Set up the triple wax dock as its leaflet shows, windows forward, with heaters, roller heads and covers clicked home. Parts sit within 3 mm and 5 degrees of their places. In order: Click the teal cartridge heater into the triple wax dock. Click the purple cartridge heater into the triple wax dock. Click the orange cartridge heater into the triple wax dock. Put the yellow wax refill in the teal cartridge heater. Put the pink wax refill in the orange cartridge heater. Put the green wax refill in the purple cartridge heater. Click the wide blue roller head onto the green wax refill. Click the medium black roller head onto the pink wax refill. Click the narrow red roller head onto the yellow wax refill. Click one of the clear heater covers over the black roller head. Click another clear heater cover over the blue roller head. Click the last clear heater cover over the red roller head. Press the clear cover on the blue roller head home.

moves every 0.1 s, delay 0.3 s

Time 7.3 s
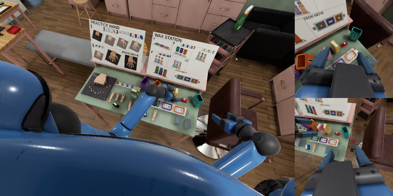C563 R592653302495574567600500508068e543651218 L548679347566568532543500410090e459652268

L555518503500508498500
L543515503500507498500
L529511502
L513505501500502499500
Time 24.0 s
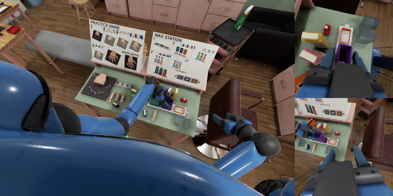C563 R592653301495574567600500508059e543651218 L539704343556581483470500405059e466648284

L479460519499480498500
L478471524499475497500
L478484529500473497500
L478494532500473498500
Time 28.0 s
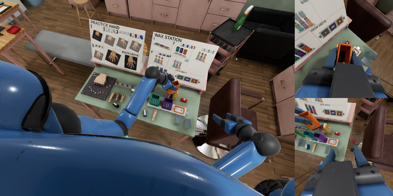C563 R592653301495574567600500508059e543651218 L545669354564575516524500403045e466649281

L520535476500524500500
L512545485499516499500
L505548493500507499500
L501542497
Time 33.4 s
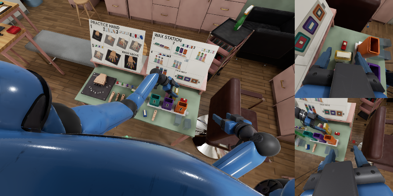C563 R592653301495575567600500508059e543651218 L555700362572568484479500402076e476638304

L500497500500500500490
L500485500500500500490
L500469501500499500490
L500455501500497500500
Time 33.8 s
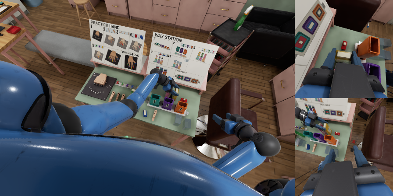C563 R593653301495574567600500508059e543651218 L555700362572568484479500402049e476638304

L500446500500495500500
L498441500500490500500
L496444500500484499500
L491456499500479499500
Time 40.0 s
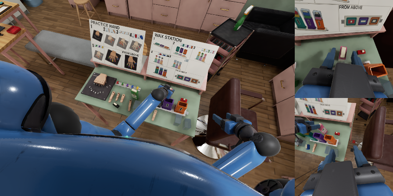C563 R592653301495574567600500508059e543651218 L539693364542569559581500442052e460652270

L500503500500500500460
hold
L500499500500500500460
L500499500499500500471
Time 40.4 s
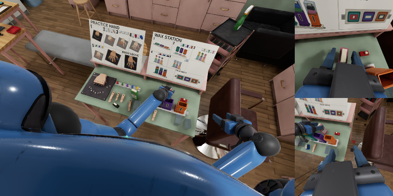C563 R592653301495575566600500508059e543651218 L541700367542569559581500442051e463651273

hold
hold
L500497500
L501484499501501500500
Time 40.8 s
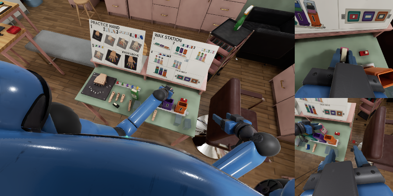C563 R592653301495574567600500508059e543651218 L541700367542569558581500442025e463651273

L502469498501503500500
L505455494500509500500
L508448489500515500500
L512449484500521500500
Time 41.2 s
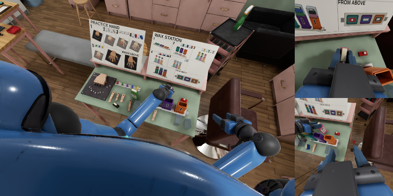C563 R592653301495575567600500508059e543651218 L541695366543569558580500441025e463651272

L516455479500526499500
L518465477500527499500
L518474476500527500500
L518481475500527500500
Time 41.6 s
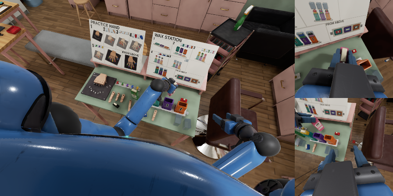C563 R592653301495574567600500508059e543651218 L545673361556569545563500422025e463651273

L517486475500527500500
L516492475500527500500
L516496475500527500500
L514501476499527500500
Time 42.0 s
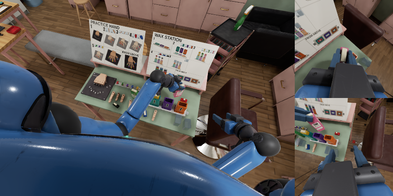C563 R592653301495574567600500508059e543651218 L553663350570569519526500404025e466650278

L512507478499525500500
L509512483500519500500
L506513489500512499500
L502508495500506499500
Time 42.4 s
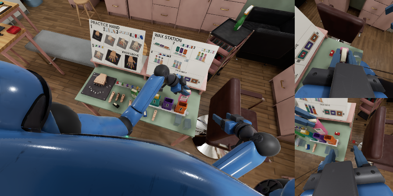C563 R592653301495574567600500508059e543651218 L560662339571569490486500401025e471647285

L500502498500502500500
hold
hold
L499502501
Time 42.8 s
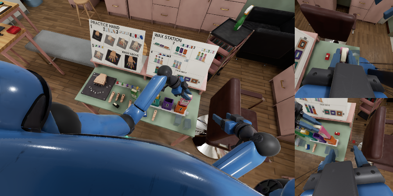C563 R592653301495574567600500508059e543651218 L562667335569569478470500405025e473646287

L499505502
L499508501
L500511500
L500519500
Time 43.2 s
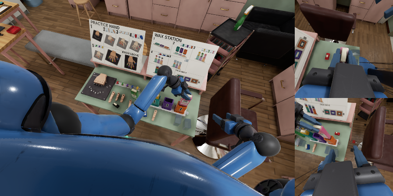C563 R592653301495574567600500508059e543651218 L562668335569569478470500405025e473646287

L500527499
L499531499
L499531500501499500500
L499528500
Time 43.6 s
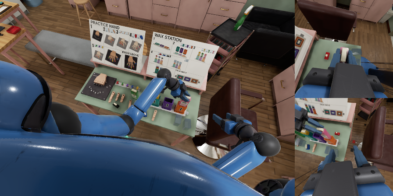C563 R592653301495574567600500508059e543651218 L562675335569569478470500405025e473646286

L500523500
L500517500
L500510500
L499504500
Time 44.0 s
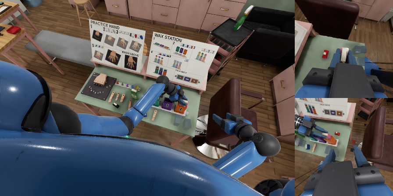C563 R592653301495574567600500508059e543651218 L562688335569569479470500404025e471647285

hold
hold
L500501500500500500515
hold
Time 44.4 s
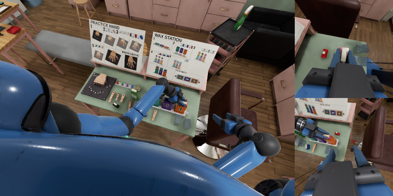C563 R592653301495574567600500508059e543651218 L562692335569569479471500404025e472647285

hold
hold
hold
hold
L498498500
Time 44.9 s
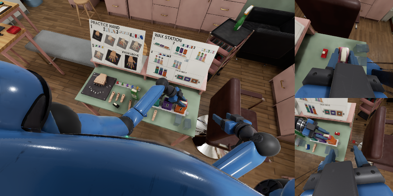C563 R592653301495574567600500508059e543651218 L562692336569569479471500404039e472647285

L488489503500495501500
L476482508500489501536
L461482513500482501500
L450486516500476501500
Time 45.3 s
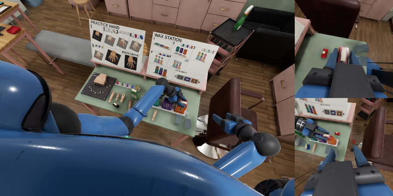C563 R592653301495574567600500508059e543651218 L561692336569569480472500404040e471647285

L445491517500474501500
L443495517500473501500
L443499518500473501500
L443501518499473502500
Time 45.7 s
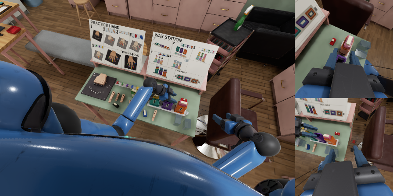C563 R592653301495574567600500508059e543651218 L542684342571570501502500400048e461651275

L442503518499473502500
L442504518500473501500
L442505517500473501500
L443506517499473501500
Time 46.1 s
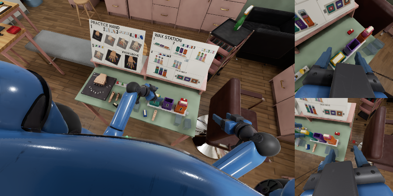C563 R592653301495574567600500508059e543651218 L516684350563572529542500409076e452652260

L445507516499473501500
L449509515499475502500
L460510513499480502500
L473509509499485501500
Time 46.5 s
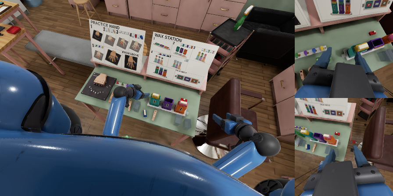C563 R593653301495574567600500508059e543651218 L491686357546573551574499433076e451652250

L486506505500492501500
L495502502
hold
hold
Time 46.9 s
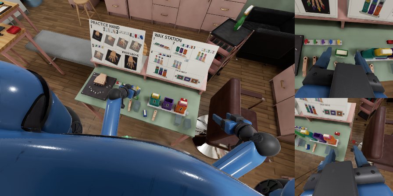C563 R592653301495574567600500508059e543651218 L476690361530574560590500455076e452651247

L502510503
L504520507
L505522508
L504520507500499499460
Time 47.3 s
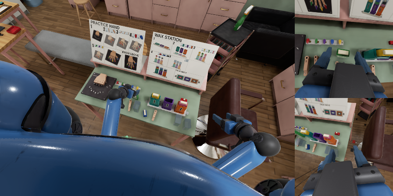C563 R592653301495574567600500508059e543651218 L475690362529574560590500456076e452651247

L502512504500499499460
L500503501500500500460
hold
L500499499500500500460
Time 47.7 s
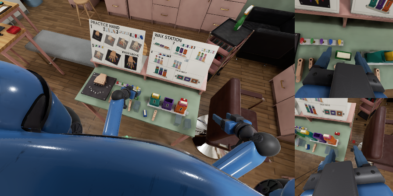C563 R592653301495575566600500508059e543651218 L477700365529574560590500457076e452652250

L500500500500500500460
L500500500500500500490
L500500500500500500490
L500497500500500500490
